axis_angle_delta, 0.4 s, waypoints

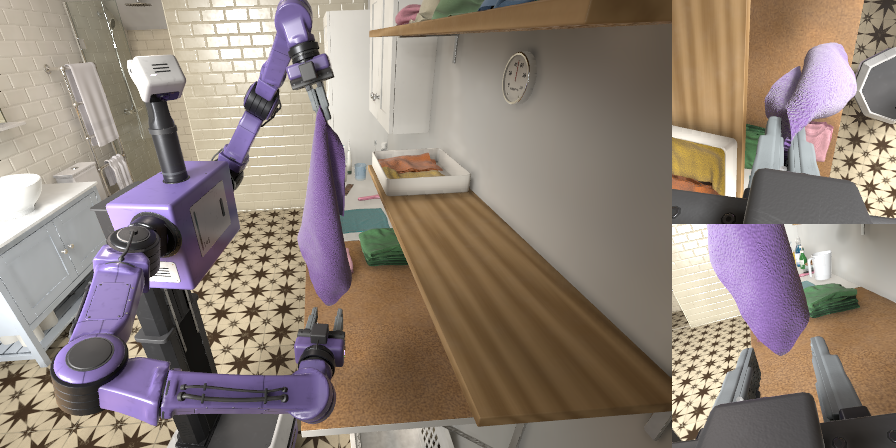R 487 -242 1101, -1 100 -7, 100 1 0, 46. L 462 2 1491, 28 -12 -95, -96 -9 -27, 7. Base. Camera 597 -817 1647, -12 87 -47, 99 12 -3

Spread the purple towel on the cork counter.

right position: 0.0 0.0 0.0; gripper: 4.6
left position: 0.0 0.0 0.0; rotation: -0.43 -0.86 0.29 0.1; gripper: 0.4
base: 0.0 0.0 0.0
